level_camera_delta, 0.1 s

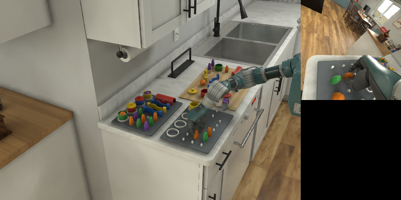R 170 903 1185, -1 100 0, -95 -1 -31, 9, tips 15 30 124, 16 63 125, 7 45 63, -10 43 56, -22 42 51. Base. Camera 955, -3 52 86, 100 5 0

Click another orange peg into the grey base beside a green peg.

R500492500500500500503t500499500i500501500m500500500r500500500l500500501 B500500500
